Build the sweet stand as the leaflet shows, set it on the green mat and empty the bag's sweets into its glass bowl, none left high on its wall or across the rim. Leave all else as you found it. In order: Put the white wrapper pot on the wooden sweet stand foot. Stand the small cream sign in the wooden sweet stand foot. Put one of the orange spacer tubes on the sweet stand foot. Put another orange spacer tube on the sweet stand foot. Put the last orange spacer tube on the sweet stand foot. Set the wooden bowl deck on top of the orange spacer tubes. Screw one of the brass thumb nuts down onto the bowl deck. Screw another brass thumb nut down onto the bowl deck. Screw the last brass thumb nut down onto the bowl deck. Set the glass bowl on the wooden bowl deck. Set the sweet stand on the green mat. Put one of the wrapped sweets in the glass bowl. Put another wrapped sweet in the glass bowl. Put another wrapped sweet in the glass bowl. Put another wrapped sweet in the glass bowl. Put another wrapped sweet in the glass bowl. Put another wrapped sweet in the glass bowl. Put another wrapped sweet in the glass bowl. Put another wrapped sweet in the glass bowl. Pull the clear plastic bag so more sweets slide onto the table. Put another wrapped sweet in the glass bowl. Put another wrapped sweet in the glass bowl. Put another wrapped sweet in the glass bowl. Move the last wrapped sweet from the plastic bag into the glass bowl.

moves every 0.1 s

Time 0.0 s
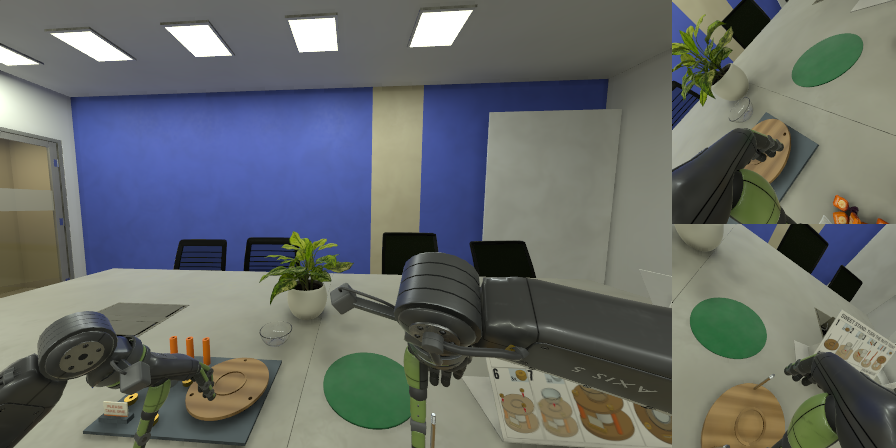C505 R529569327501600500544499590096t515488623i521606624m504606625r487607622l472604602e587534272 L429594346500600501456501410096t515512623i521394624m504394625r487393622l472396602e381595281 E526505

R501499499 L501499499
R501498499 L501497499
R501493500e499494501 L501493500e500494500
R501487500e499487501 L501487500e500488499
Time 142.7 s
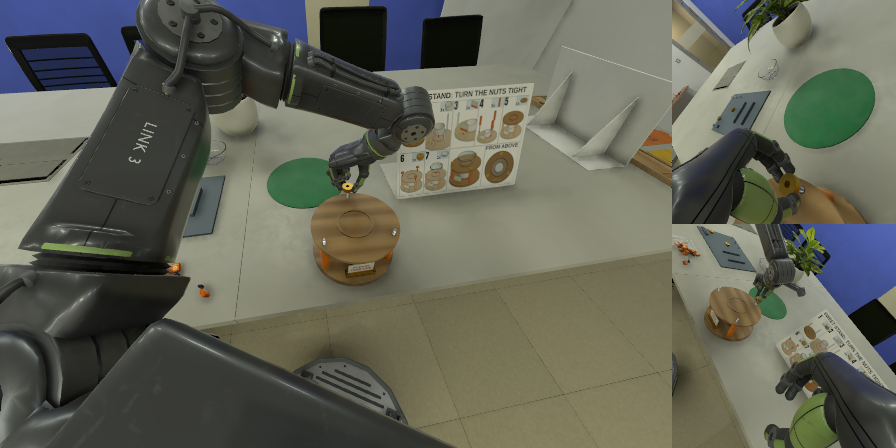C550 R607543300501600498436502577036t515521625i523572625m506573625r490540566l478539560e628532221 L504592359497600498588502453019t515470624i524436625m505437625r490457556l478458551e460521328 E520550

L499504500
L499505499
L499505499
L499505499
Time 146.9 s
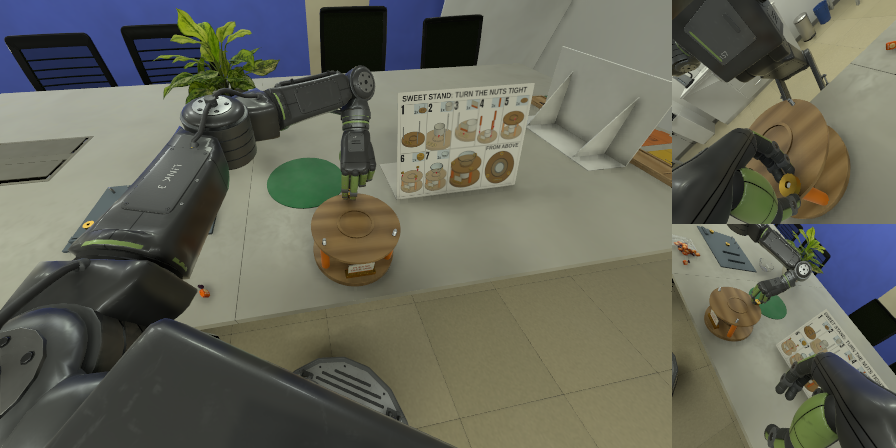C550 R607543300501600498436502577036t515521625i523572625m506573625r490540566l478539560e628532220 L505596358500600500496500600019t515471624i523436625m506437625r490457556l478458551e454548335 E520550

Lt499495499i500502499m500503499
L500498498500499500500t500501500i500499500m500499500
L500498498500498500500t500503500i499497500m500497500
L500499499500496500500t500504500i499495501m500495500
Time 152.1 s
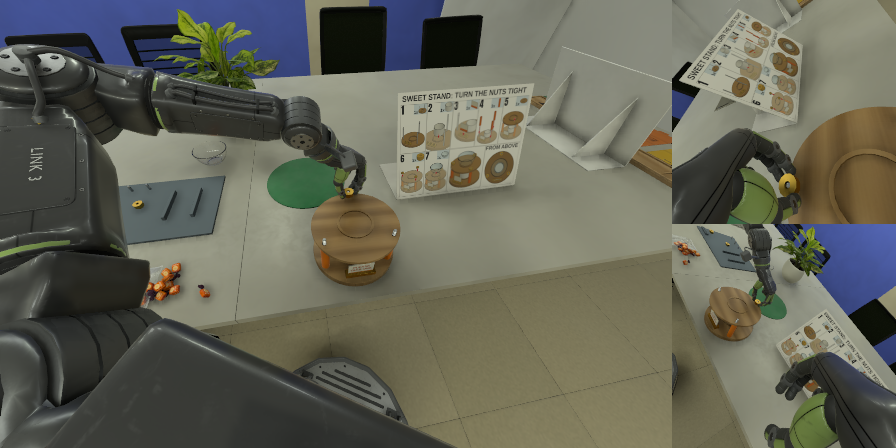C550 R608543300501600498436502577036t515521625i523572625m506573625r490540566l478539560e628532220 L505596358499600500420500441019t516471624i525438626m506436625r491460560l479460554e414532324 E520550

L499498501499535499500
L499498501499536499500r499499498l500499498
L499498501499537499500
L499498501499540499500
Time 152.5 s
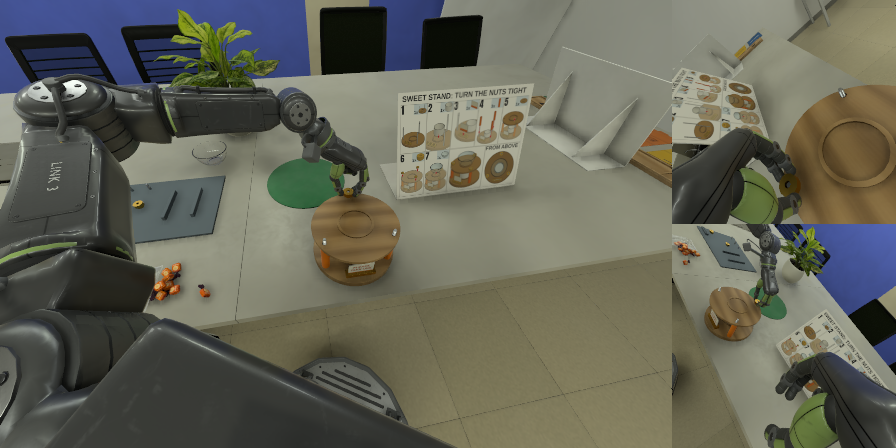C550 R608543300501600498436502577036t515521625i523572625m506573625r490540566l478539560e628532221 L505596359500600500402500483019t516471624i525437626m506437625r490459558l479459552e414541327 E520550

L499498501499546499500r500499499l500499499
L499498501499550499500e535515515
L500498500499551499500
L500498500499551500500t499486496r500498499
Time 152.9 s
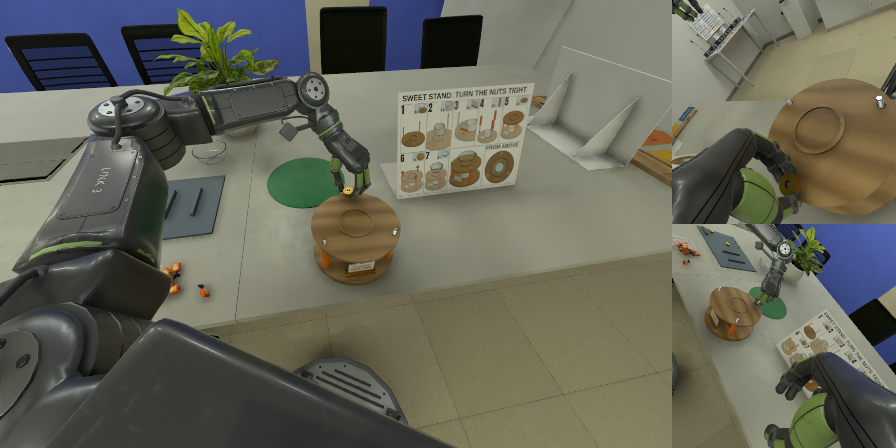C550 R608543300501600498436502577036t515521625i523572625m506573625r490540566l478539560e628532221 L505596359500600501418500557019t517471624i525437626m506437625r490458556l478458551e427547333 E520550

L500498500499551500500e555505511
L500499499499551500500
L500499499499551500500e555498502
L500499499499540500500
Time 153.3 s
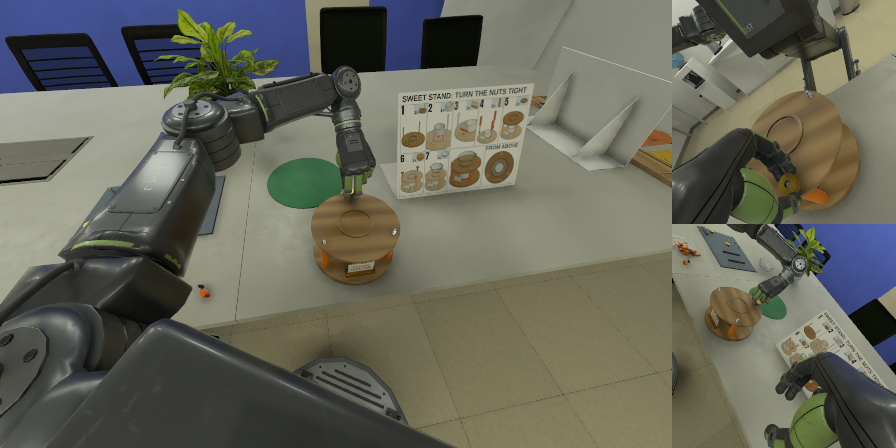C550 R608543300501600498436502577036t515521625i523572625m506573625r490540566l478539560e628532220 L505596359501600501479500598019t516470624i525437626m506436625r490457556l478458551e449549336 E520550

L500498499499520501500
hold
hold
hold
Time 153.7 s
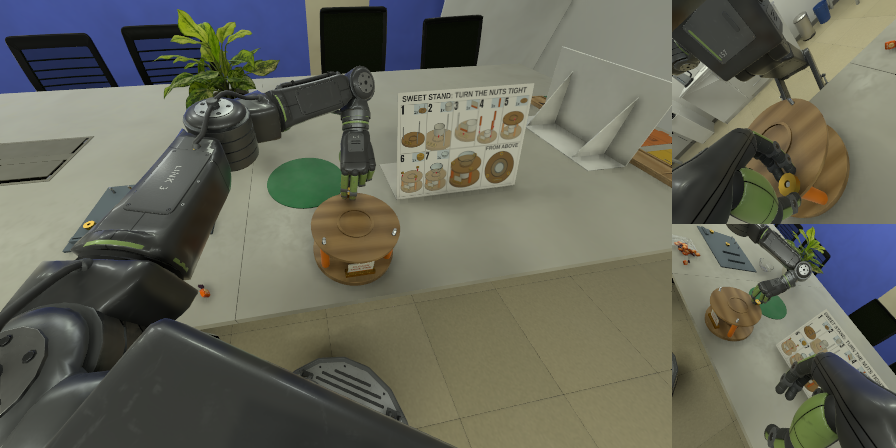C550 R608543300501600498436502577036t515521625i523572625m506573625r490540566l478539560e628532221 L505596359500600500496500600019t516470624i525437626m506436625r490457556l478458551e454549335 E520550

Lt499493498i499505499m500504499
L500498498500498500500t501500500i500501500m500501500
Lt500502500i500498500m500498500
L500499499499494500500t500504500i500496500m500496500
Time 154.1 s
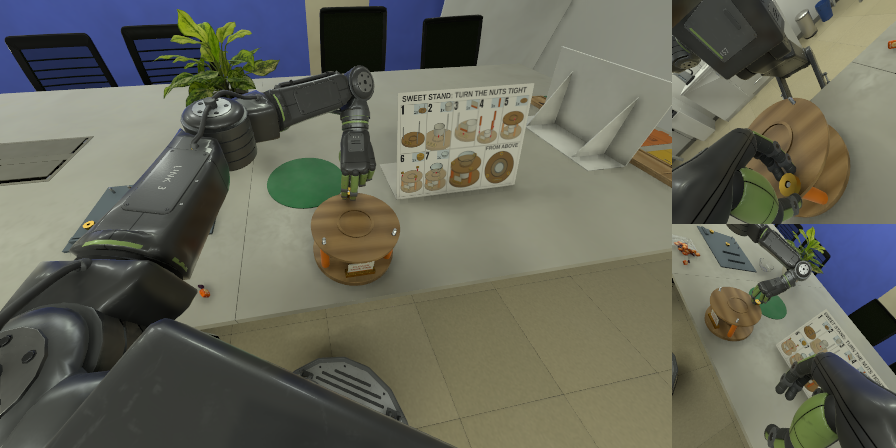C550 R608543300501600498436502577036t515521625i523572625m506573625r490540566l478539560e628532220 L505596359500600500494500600022t517472624i525435626m507435626r490457556l478458551e453548335 E520550

L499499499499478500500t499509499i500489499m500491499r500501502l500501501
L498499499500460501500t499508500i500490499r500504504l500500503e460500499
L497498500500451501500t499505500i499494499r500501505l500501504
L497498500500448500500t499501500i499499500m500499500r500501503l501502506e447496493
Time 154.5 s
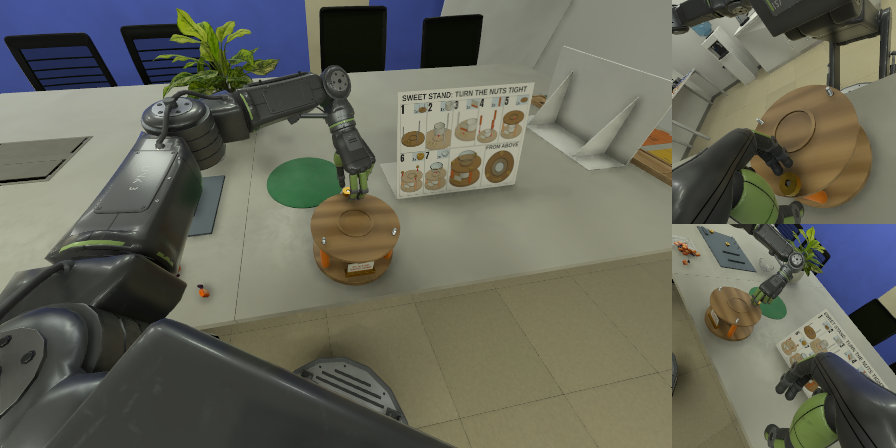C550 R607543300501600498436502577036t515521625i523572625m506573625r490540566l478539560e628532220 L505596359499600501448499585039t516480624i525426625m507427625r490459559l478459553e440548335 E520550

L498498499500449500500i499502500r500499505
L499498499499449500500l500501502
L499498499499450499500l500500502e458490485
L499499499500451500500r500500502
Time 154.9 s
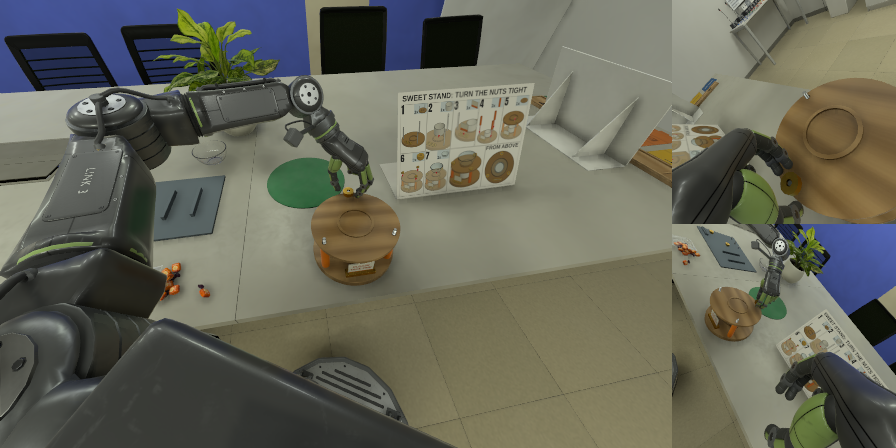C550 R608543300501600498436502577036t515521625i523572625m506573625r490540566l478539560e628532220 L505596360499600500402499518037t515480624i524427625m507427625r490459564l478461558e420545330 E520550

L499498498500455500500e477476486
L499499498500461499500r500501501
L499499498501464500500r500501501e495473491
L500499499500465500500
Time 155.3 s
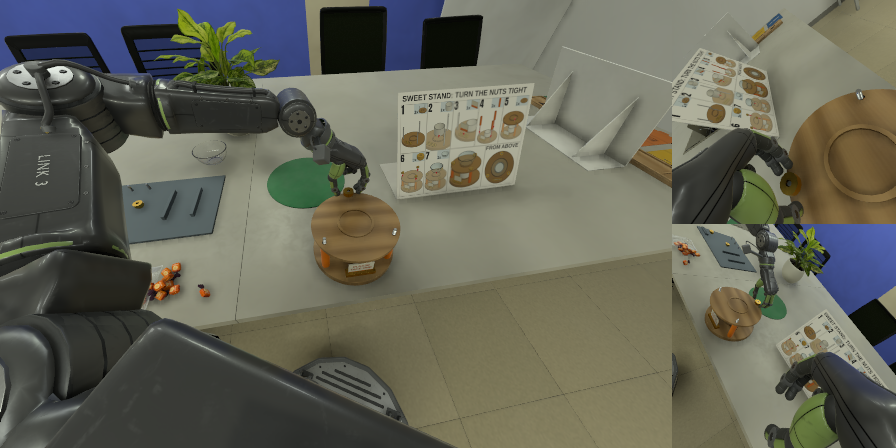C550 R608543300501600498436502577036t515521625i523572625m506573625r490540566l478539560e628532221 L505596359499600500408500461037t515480624i524427625m507427625r490460566l478460559e414535325 E520550

L500498499500466500500e505483497
L499500499500465500500e505499502
L500499499500461500500e511503506
L500499499500457500500
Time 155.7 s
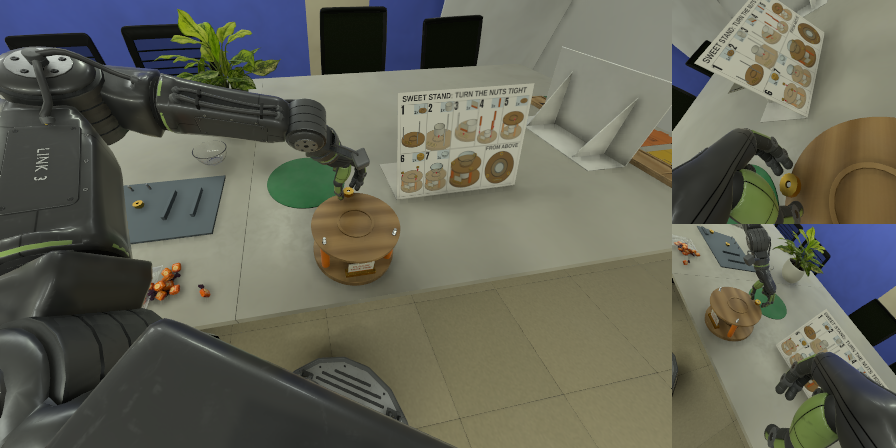C550 R608543300501600498436502577036t515521625i523572625m506573625r490540566l478539560e628532221 L505596359500600499442499419037t515480624i524427625m507427625r490460566l478460559e416532325 E520550

L500499499500453501500
L500498500500450501500e542487510
L500499500500449501500
L500500499500449501500
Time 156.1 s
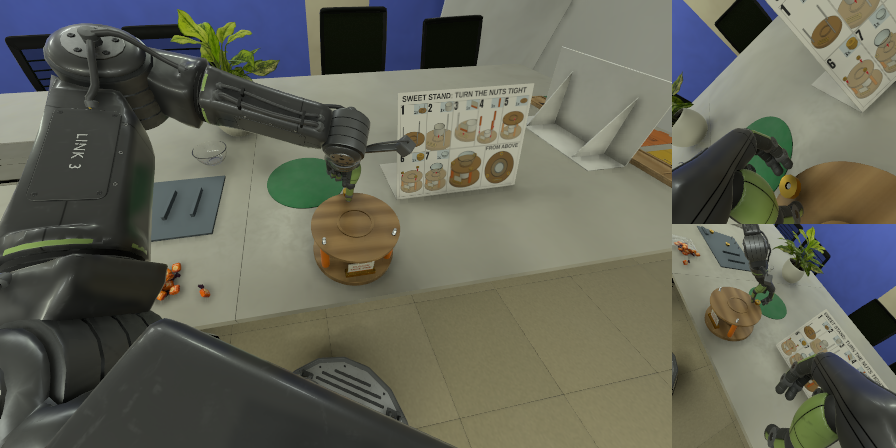C550 R608543300501600498436502577036t515521625i523572625m506573625r490540566l478539560e628532221 L505596359501600500511499401037t515480624i524427625m507427625r490460566l478460559e431528329 E520550

L499500499500449501500e550495505
L499500499500448502500
L499499499500448502500
L499500498499451501500e541502499
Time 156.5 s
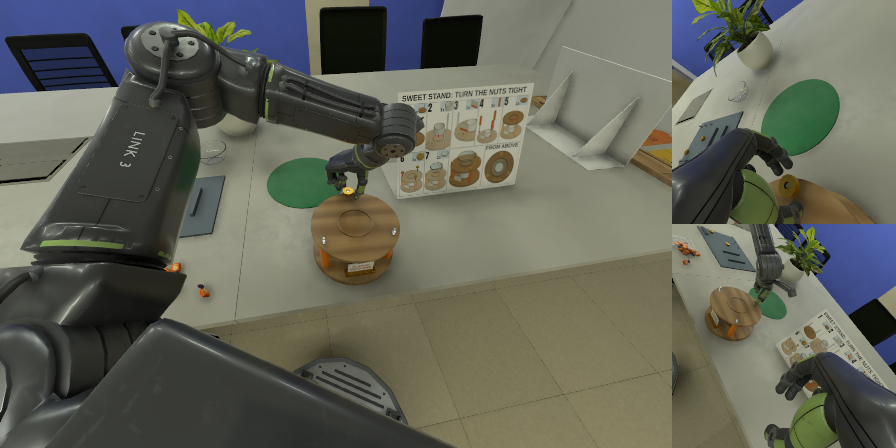C550 R608543300501600498436502577036t515521625i523572625m506573625r490540566l478539560e627532221 L505596359500600500576500436037t515480624i524427625m507427625r490460566l478460559e451528331 E520550

L499500499499466501500e529495496
L500498499500486500500
hold
hold
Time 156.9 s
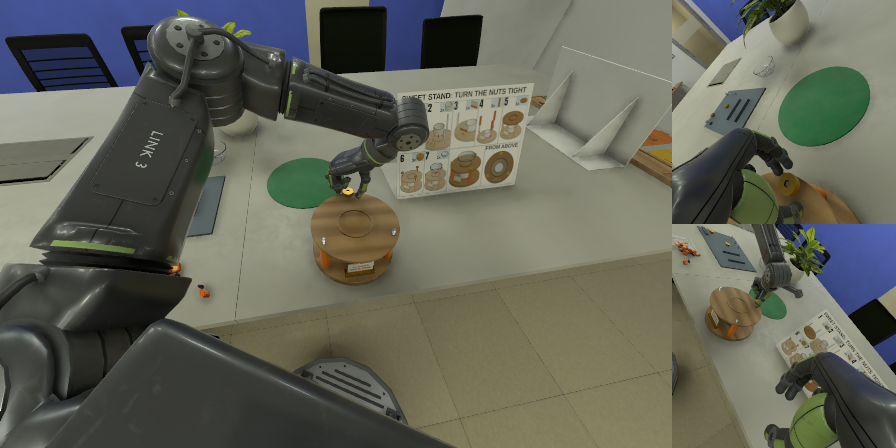C550 R607543300501600498436502577036t515521625i523572625m506573625r490540566l478539560e628532221 L505596359500600500588500453037t515480624i524427625m507427625r490460566l478460559e458527330 E520550

L498500500500501500500t500497500i500503500m500503500
Lt500496500i500504500m500505500
L499499499500502500500i500504500
L499499499t500496500i500504500m500505500
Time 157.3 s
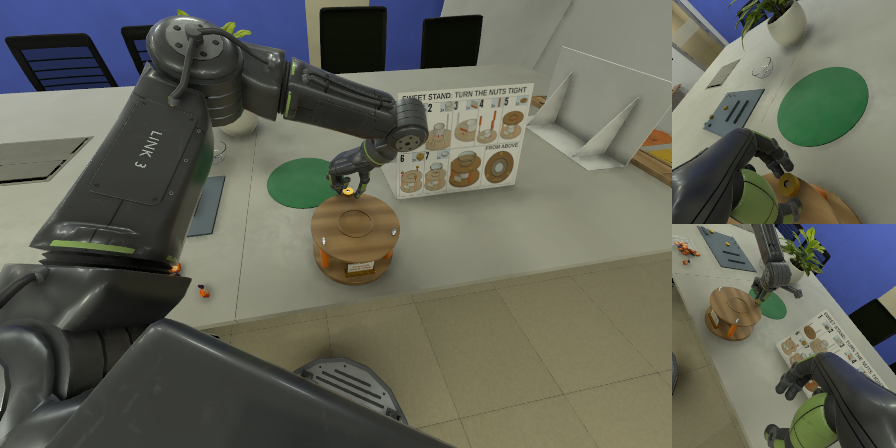C550 R607543300501600498436502577036t515521625i523572625m506573625r490540566l478539560e628532220 L505596359500600500587500451030t515476624i524431625m507432625r490460566l478460559e458527330 E520550

L499499500500502500500i500504500m500505500
L498499500500506500500t500497500i500504500m500505500
L498499499500522500500t500497500i500504500m499500500
L499499499500540499500t500497500i500504500m500499500
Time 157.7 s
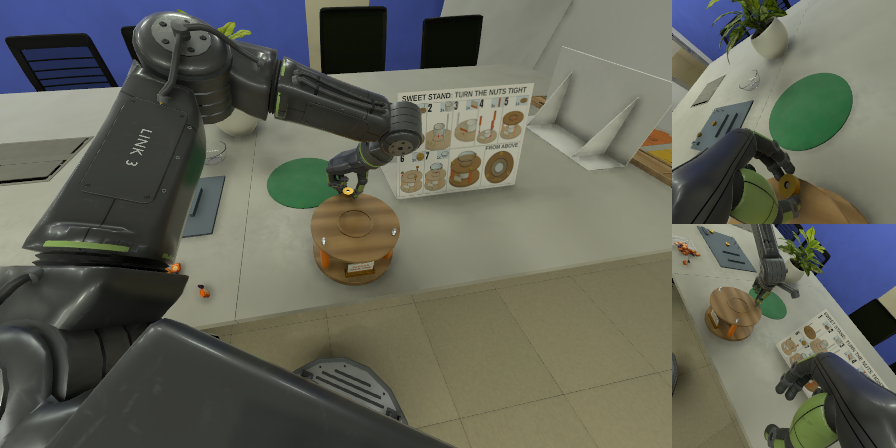C550 R607543300501600498436502577036t515521625i523572625m506573625r490540566l478539560e627532220 L505596359499600500574500433023t515473624i524435625m506434625r490460566l478460559e455526330 E520550

L499499499500549499500t500501500i499500500m500501500e463491497
L498499499500550499500t500496499i499502499m500504499
L498498498500551499500t500491498i499504499m500507498r500500497l501500498
L499498499500551499500t501486496i499507498m500507497e452505494
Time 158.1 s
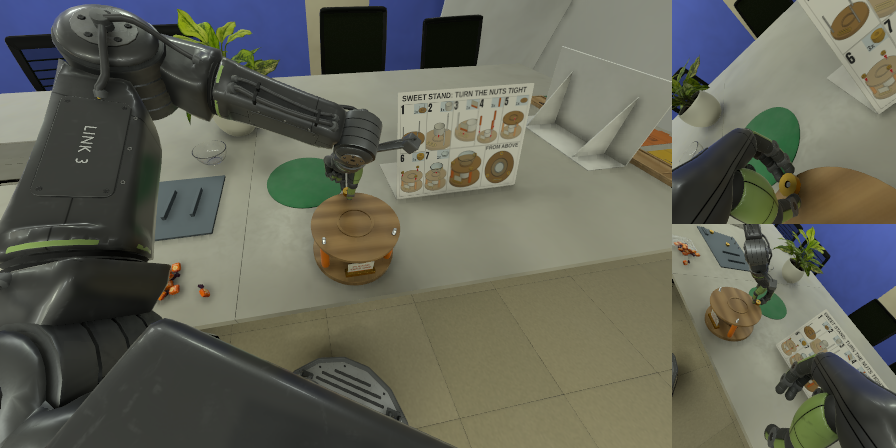C550 R608543300501600498436502577036t515521625i523572625m506573625r490540566l478539560e628532221 L505596359500600500508500400020t516471624i524435625m506436625r490460564l479460558e437524329 E520550

L499498499500551499500t500488497r500500497l501500497
L499498499500549499500t500488497i499508498m500506498r500500497
L499498499500546499500r500500497l500500498e464512492
L499498499500543499500r500500497l500500498
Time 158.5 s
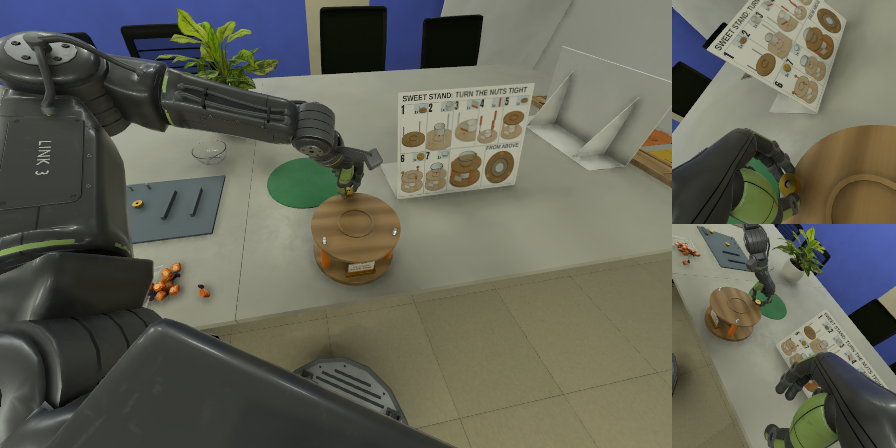C550 R608543300501600498436502577036t515521625i523572625m506573625r490540566l478539560e628532220 L505596359499600500441499419019t516471624i524436625m506436625r490460561l479460555e420529326 E520550

L499498500500540499500m500507498r500500497l500499498
L499498500500537499500
L499498500500535499500r500499497l500499498
L499498500499536499500
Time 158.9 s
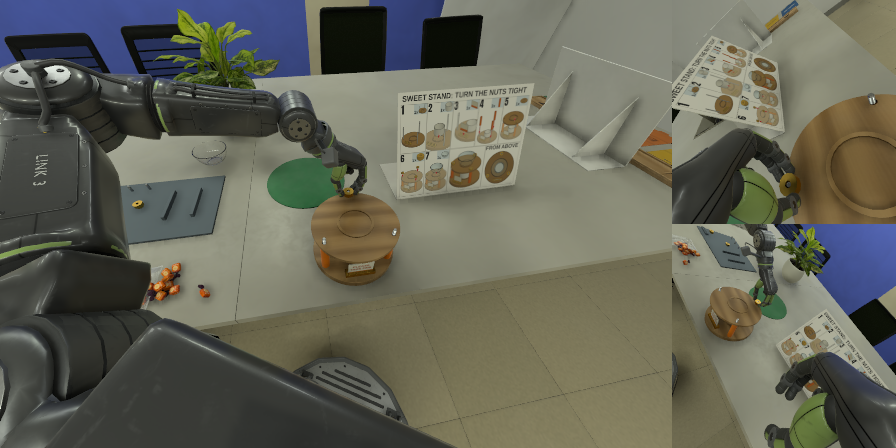C550 R608543300501600498436502577036t515521625i523572625m506573625r490540566l478539560e628532220 L505596359500600500408500462019t516471624i524436625m506437626r491459558l479459553e413535325 E520550

L499498499499537499500
L499499499500538499500r499499499l500499498
L499499499501543499500
L499499500500548499500
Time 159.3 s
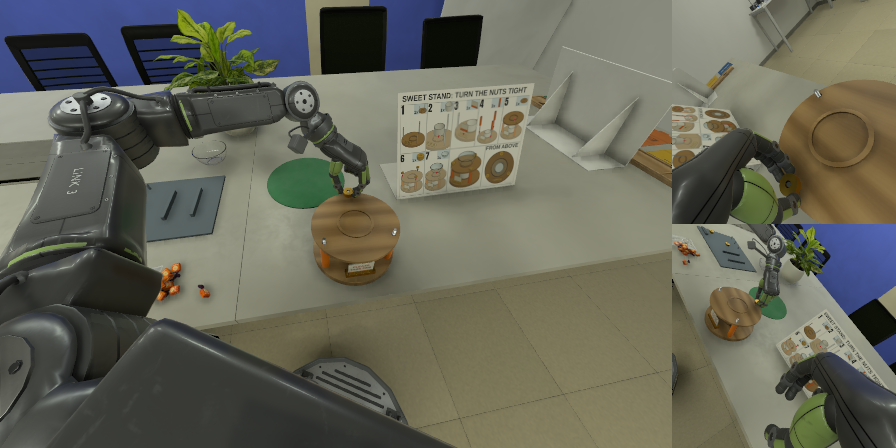C550 R608543300501600498436502577036t515521625i523572625m506573625r490540566l478539560e628532220 L505596359500600500402500521019t516471624i524436625m506437626r490458556l478458551e417544328 E520550

L499499500500551500500r500498499e539512515
L499499500500551499500
L499499500500551499500
L499499500500551500500e554503508
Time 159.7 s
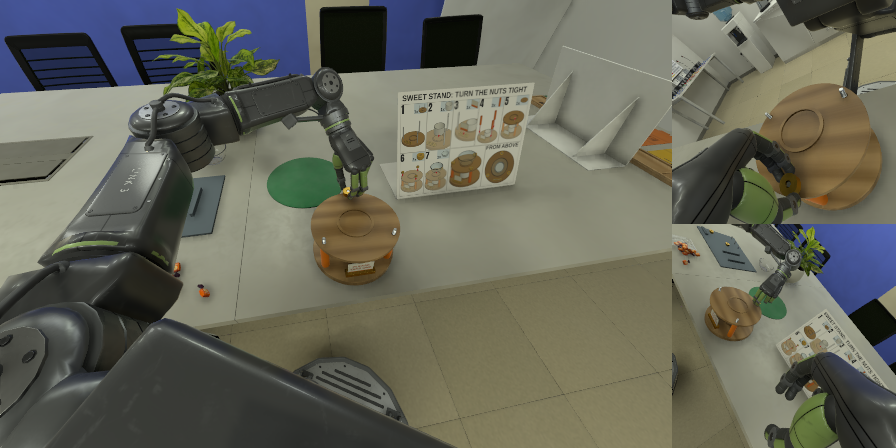C550 R608543300501600498436502577036t515521625i523572625m506573625r490540566l478539560e628532220 L505596359501600499443501582019t516471624i524436626m507437626r490457556l478458551e435549334 E520550

L499499500501551500500
L499500500501549500500e551496500
L499499500501532500500t498489497
L499499500501512501500
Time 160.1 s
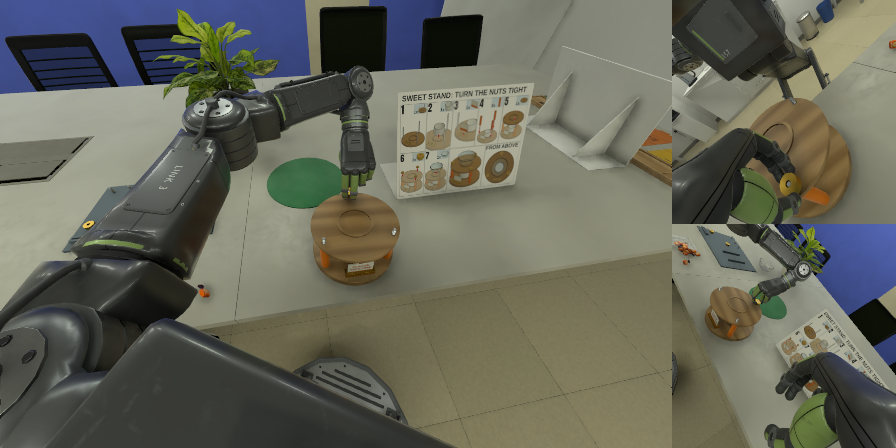C550 R608543300501600498436502577036t515521625i523572625m506573625r490540566l478539560e627532220 L505596359501600499495501600019t516471624i524436626m507437626r490457556l478458551e453549335 E520550

L498499500501502501500
hold
hold
hold
Lt499494499i499505499m500504499
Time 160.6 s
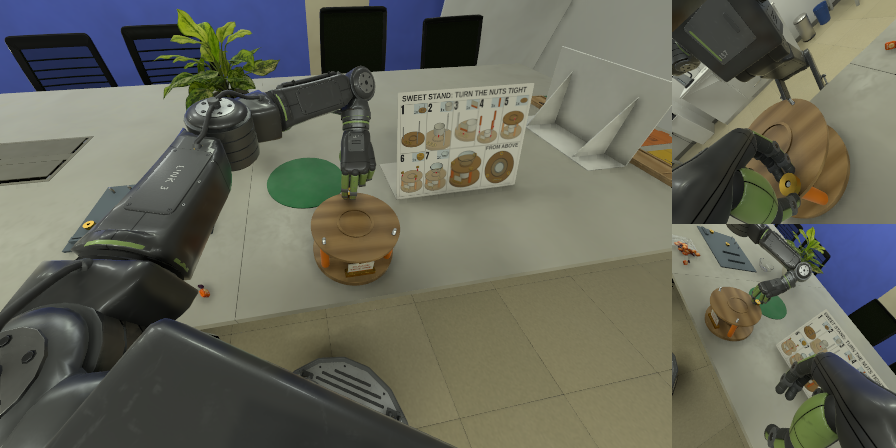C550 R608543300501600498436502577036t515521625i523572625m506573625r490540566l478539560e628532221 L505596359500600500496500600019t515471624i524436626m507437626r490457556l478458551e454548335 E520550

L499499500500499500500t500499500i500501500m500501500
L499499500500498500500t500502500i500498500m500498500
L499500500500494500500t500504500i500496500m500496500
L498500500500478500500t500508499i500492499m500490499r500501502l500501501
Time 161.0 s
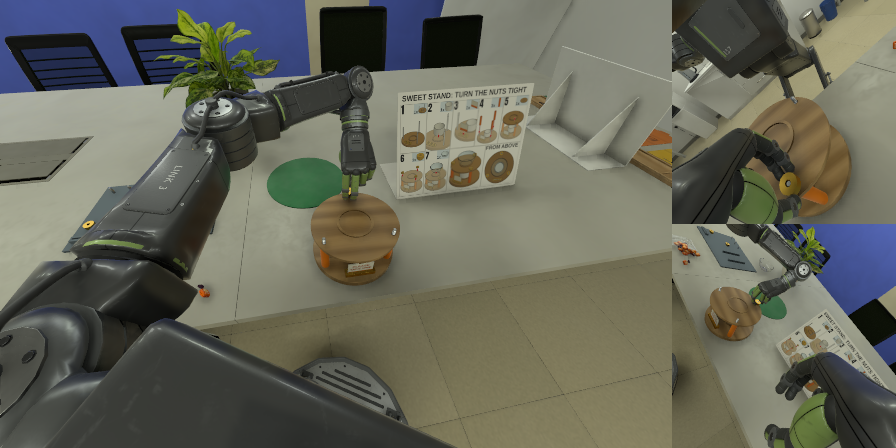C550 R608543300501600498436502577036t515521625i523572625m506573625r490540566l478539560e627532220 L505596359500600500488500599026t515474624i524432626m507434626r490457556l478458551e454549335 E520550

L498499500501460500500t500507500i499492499m500490499r500502504l500502504
L497498500500451501500t500504500i500495499m500494499r500503505l501502506e450498497
L498498499500449500500i500499500m500499500r500502506l500500504
L499498499500448500500r500500504l500500502
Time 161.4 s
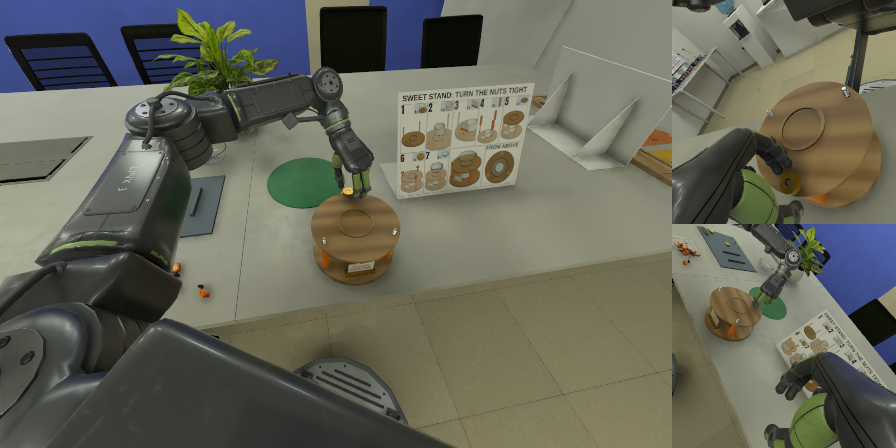C550 R608543300501600498436502577036t515521625i523572625m506573625r490540566l478539560e628532220 L505596360499600500426499568038t515479624i524426625m507426625r490460562l478460556e435548334 E520550

L499498499500448500500m500501500r500499504l500500502e452492487
L498499499500450500500r500500502
L499499499501451499500r500500502
L499499498501456499500l500500502e476477486
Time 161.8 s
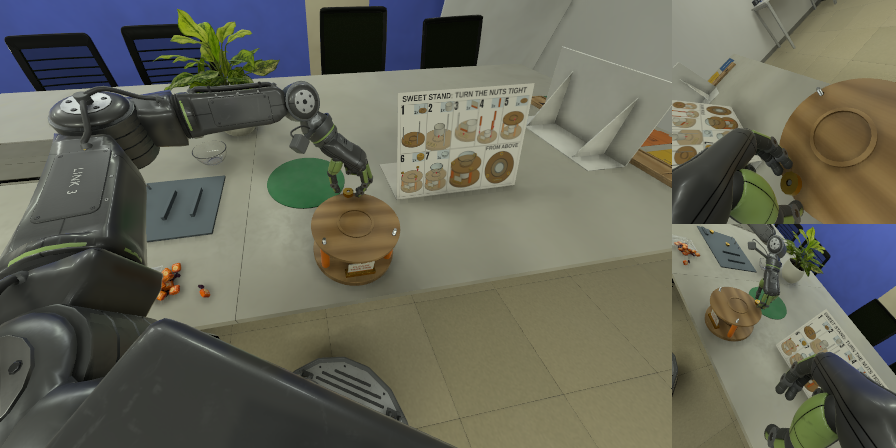C550 R608543300501600498436502577036t515521625i523572625m506573625r490540566l478539560e628532220 L505596360499600500400499501037t515479624i524427625m507427625r490459565l478460558e417544329 E520550

L499498498500461499500r500500501
L499498499500463500500
L500500499500465500500l501501501e501474493
L500499498500466500500e506482497
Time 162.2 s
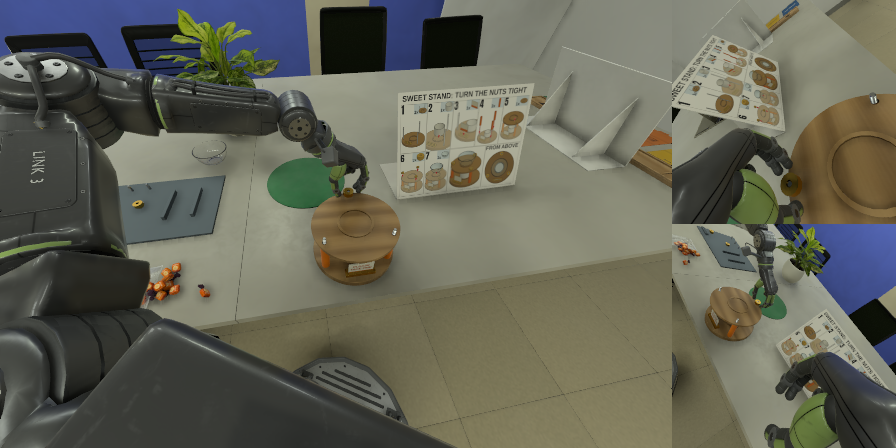C550 R608543300501600498436502577036t515521625i523572625m506573625r490540566l478539560e628532221 L505596360500600500411500455037t515479624i524427625m507427625r490459566l478460559e414533325 E520550

L500499498500465500500e505498502
L500499499500461500500e511503506
L500500500500457500500
L500499500500453501500
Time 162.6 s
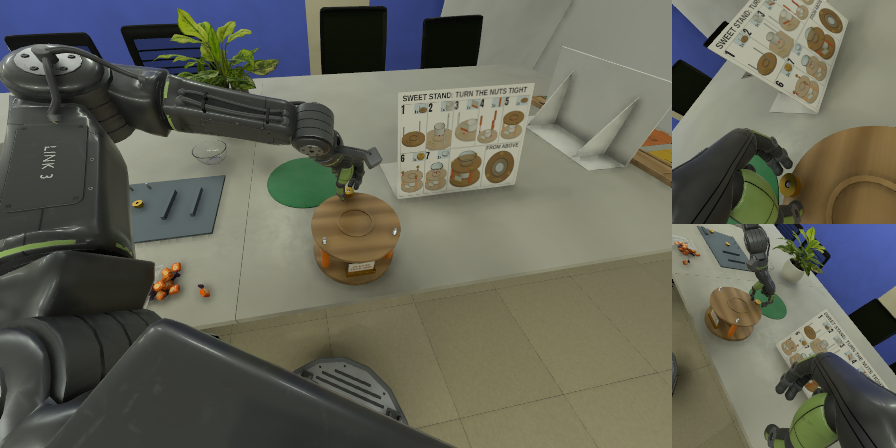C550 R608543300501600498436502577036t515521625i523572625m506573625r490540566l478539560e628532221 L505596359500600499456499410037t515479624i524427625m507427625r490459566l479461560e419531326 E520550

L500498499500450501500
L500499499500449501500e547487509
L500500499500448501500
L499499500500448501500
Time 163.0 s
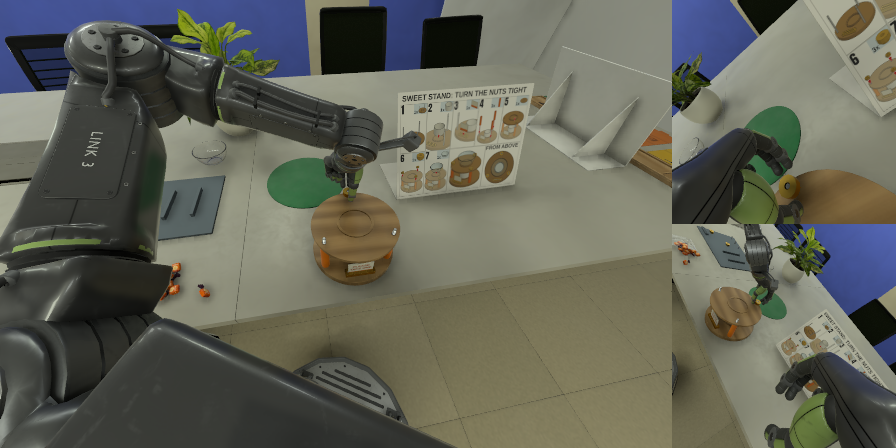C550 R608543300501600498436502577036t515521625i523572625m506573625r490540566l478539560e628532221 L505596360501600500520500402037t515479624i524427625m507427625r490459566l479461560e436527330 E520550

L499500499500449502500e547501504
L499500499500449502500
L499500498499450501500e542501499
L499500498499466501500e529495496
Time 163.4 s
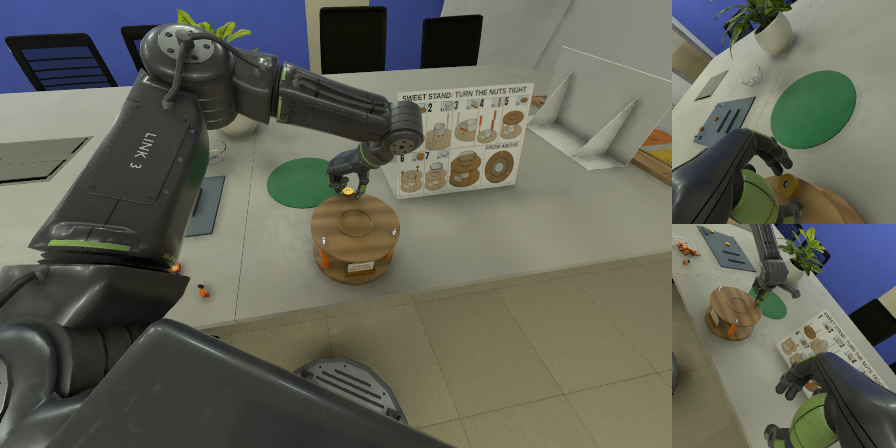C550 R607543300501600498436502577036t515521625i523572625m506573625r490540566l478539560e627532221 L505596359500600500585500448037t515479624i524427625m507427625r490459566l479461560e454528331 E520550

L499498499500486500500
hold
L499499500500500500500
L499499500
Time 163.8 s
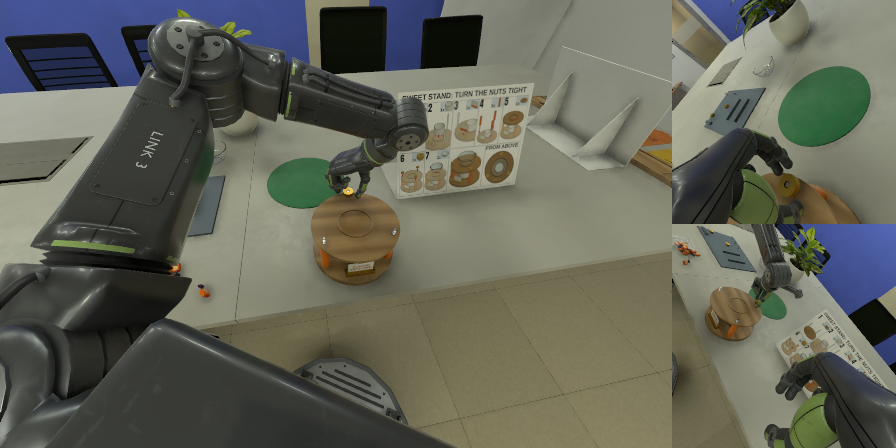C550 R607543300501600498436502577036t515521625i523572625m506573625r490540566l478539560e628532221 L505596359500600500588500453037t515479624i524427625m507427625r490459566l479461560e458527330 E520550

Lt500497500i500503500m500503500
L499499499500501500500t500496500i500504500m500505500
Li500504500
L499499500500502500500t500497500i500504500m500505500
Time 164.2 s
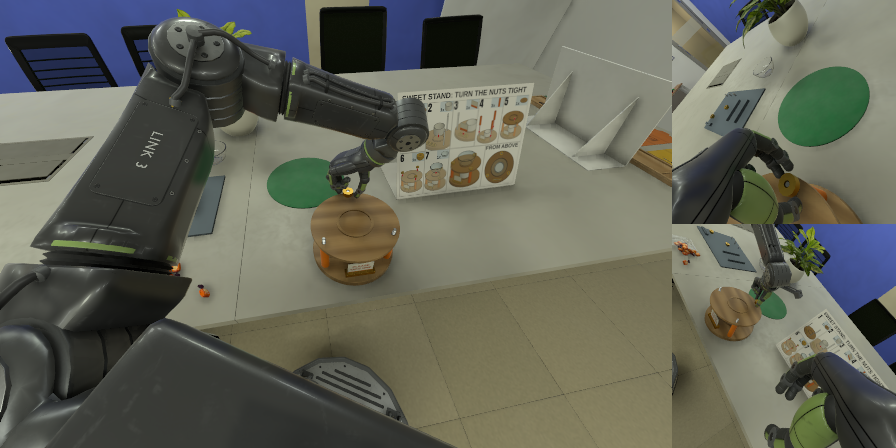C550 R607543300501600498436502577036t515521625i523572625m506573625r490540566l478539560e628532221 L505596359500600500588500452029t515475624i524431625m507431625r490459566l479461560e458527330 E520550

Lt500497500i500504500m500505500
L499499500500502499500t500497500i500504500m500505500
L499499499500504499500t500497500i500504500m500505500
L499499499500518500500t499497500i500504500m500499500
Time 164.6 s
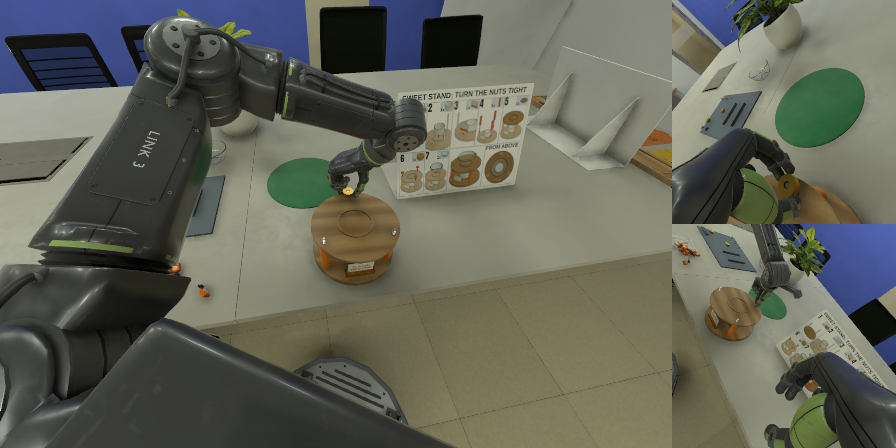C550 R607543300501600498436502577036t515521625i523572625m506573625r490540566l478539560e628532221 L505596359500600500584500446022t516473624i524435625m507435626r490459566l479461560e457527330 E520550

L499499499500537500500t499496500i500504500
L499499499500548499500t500499500i499500500m500502499e464492498
L498499499500551499500t500494498i499502499m500507498r500500499l500499499
L497499499500551499500t500489497i499505498m499510497r500500497l501500497
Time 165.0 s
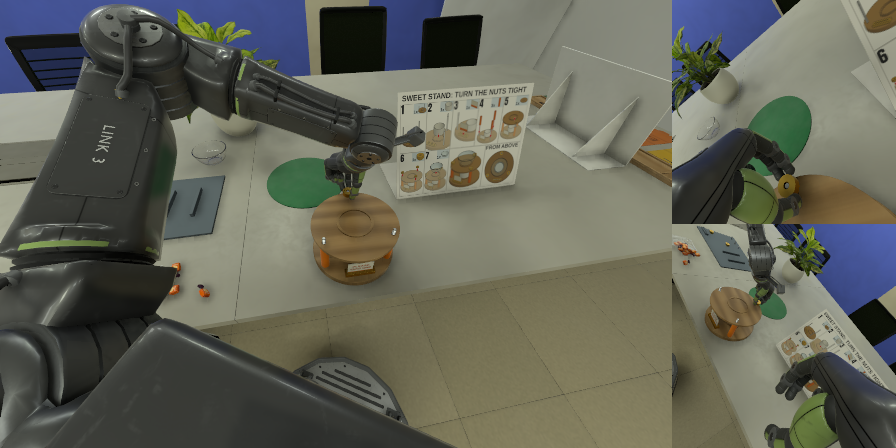C550 R607543300501600498436502577036t515521625i523572625m506573625r490540566l478539560e628532221 L505596359500600500530500405021t517472624i524436625m507436625r490459565l479461559e443524330 E520550

L497499499500550499500t499486496i499507498e452504494
L498499499500550499500r500500497l501500497
L498498499500550499500r500500497l500500497e455510491
L497498500500548499500
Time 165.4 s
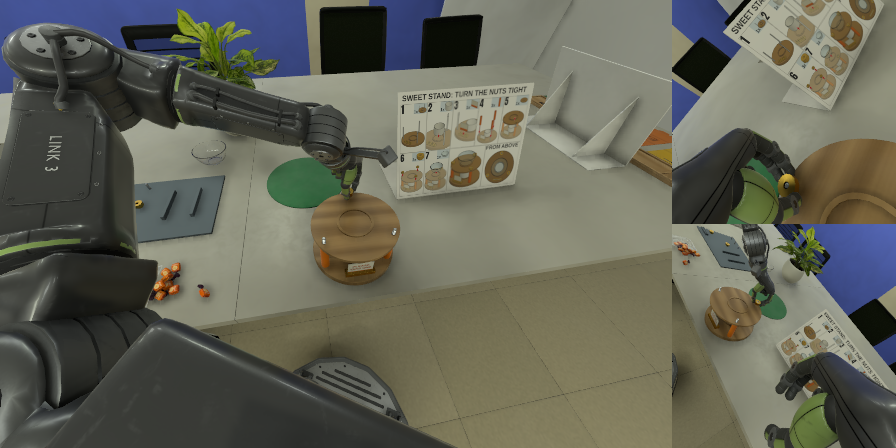C550 R608543300501600498436502577036t515521625i523572625m506573625r490540566l478539560e628532221 L505596359499600500466499406019t517471624i523437625m506436625r490460562l479461556e424527327 E520550

L497499500500543499500t498487496r500500497l500500498
L497499501500540499500t497488496r500500497l500499498
L498498501500537499500
L498498501499535499500
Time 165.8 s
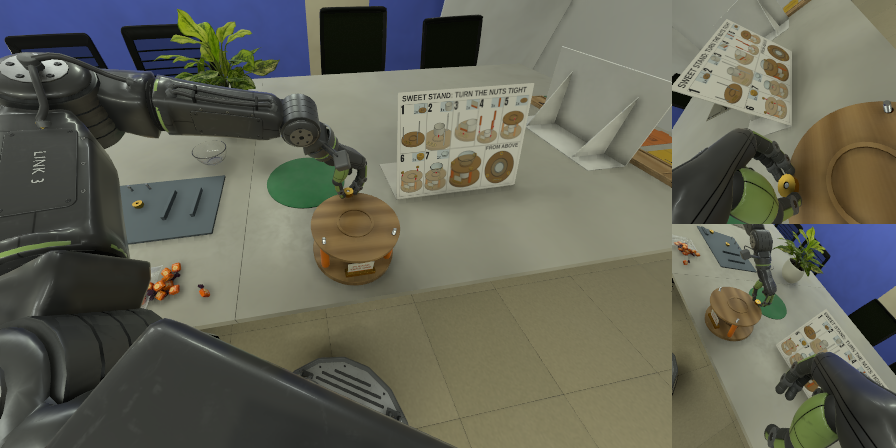C550 R608543300501600498436502577036t515521625i523572625m506573625r490540566l478539560e628532221 L505596359499600500414499448019t517471624i523437625m506436625r490460558l479460553e414533325 E520550

L498498502499535499500r500499498l500499498
L498498502499536499500
L498498502500537499500
L499499502499542499500t496487496r499499499l500499499
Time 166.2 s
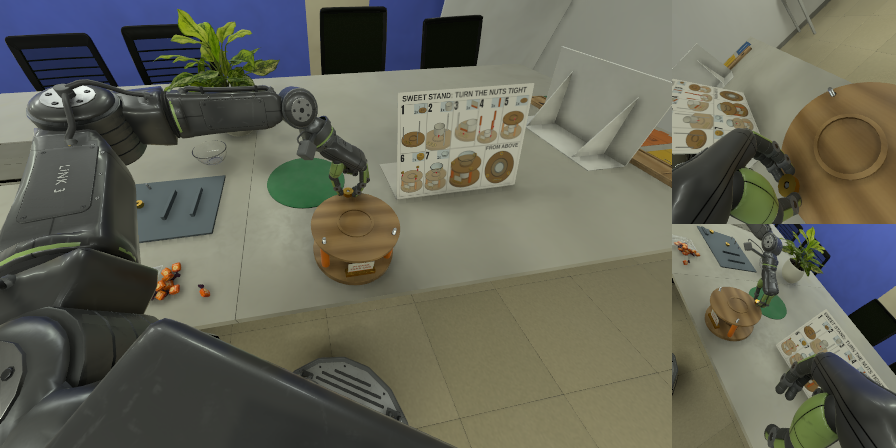C550 R608543300501600498436502577036t515521625i523572625m506573625r490540566l478539560e628532221 L505597359499600501400499500019t517471624i524437625m506436625r491459557l478459551e415541327 E520550

L499499502499547499500
L499499502499550499500e537513515
L500499502499551499500r500498499
L500499501499551499500
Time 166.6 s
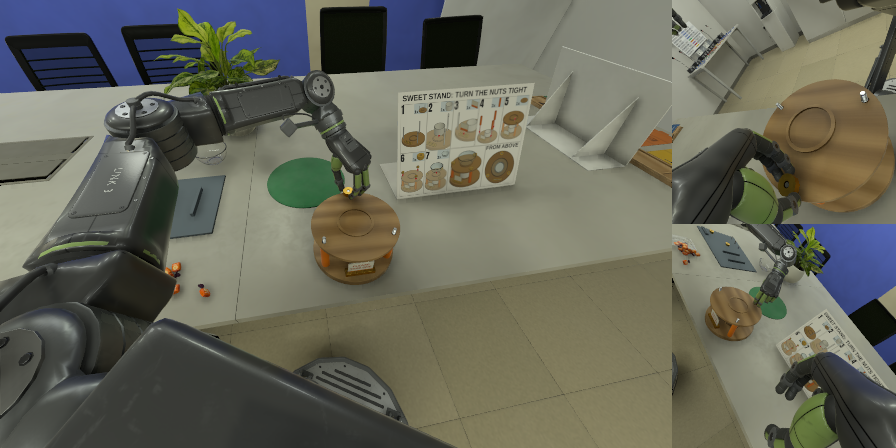C550 R608543300501600498436502577036t515521625i523572625m506573625r490540566l478539560e628532221 L505596359500600501426499568019t516471624i524437625m506436625r490457556l478458551e429548333 E520550

L500499501499551499500e554502509
L501499501499551500500
L501499500500550500500
L501499499499535500500t496489497
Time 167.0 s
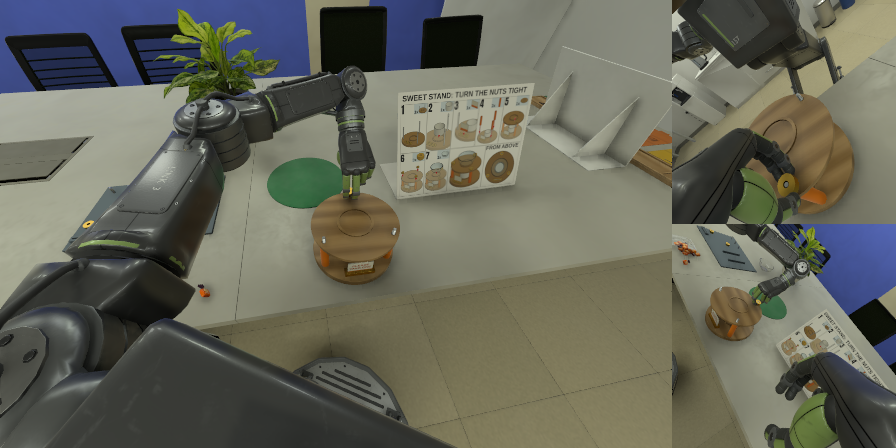C550 R608543300501600498436502577036t515521625i523572625m506573625r490540566l478539560e628532221 L505596360500600500489500599019t516470624i524437625m506436625r490457556l478458551e450549336 E520550

L501499499499516500500
hold
hold
hold
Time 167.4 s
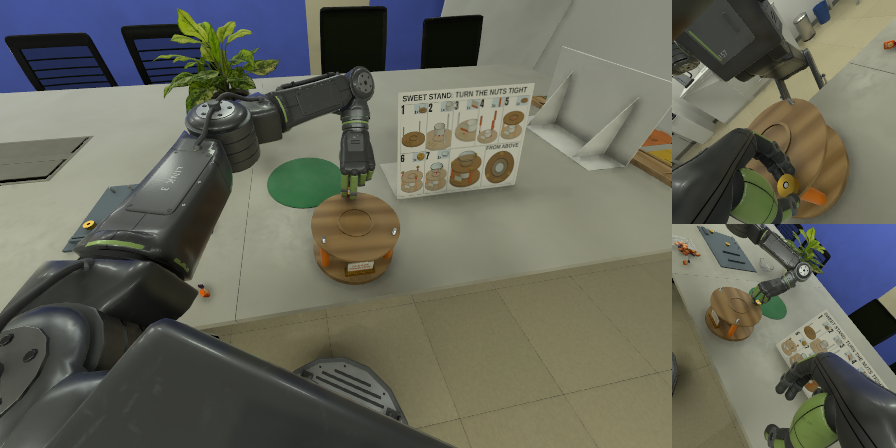C550 R608543300501600498436502577036t515521625i523572625m506573625r490540566l478539560e628532221 L505596360500600500496500600019t515471624i524437625m506436625r490457556l478458551e455549335 E520550

L501499499500499500500t499495499i500502499m500503499
L500499499500498500500t500501500i500499500m500499500
L500499499500494500500t500503500i500497500m500497500
L500499499500477501500t500505500i500495500m500496500e481500501
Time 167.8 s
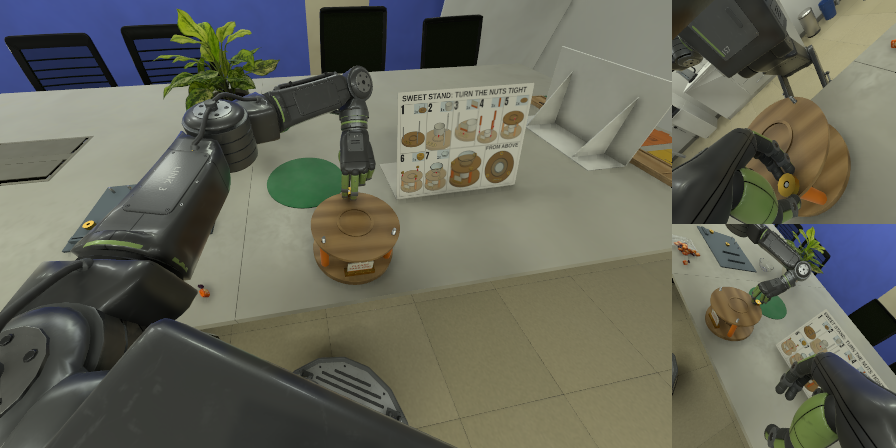C550 R608543300501600498436502577036t515521625i523572625m506573625r490540566l478539560e628532220 L505596360500600500488500599024t515473624i524434625m506434626r490457556l478458551e453549336 E520550

L500499500500459501500t500508500i500491500m500492500r500501502l500501501
L498498500500451500500t500506500m500494500r500502506l501502505e450497497
L498499500499449500500t500503500i500496500r500502504l500502504
L498498499499448500500r500503504l501501506
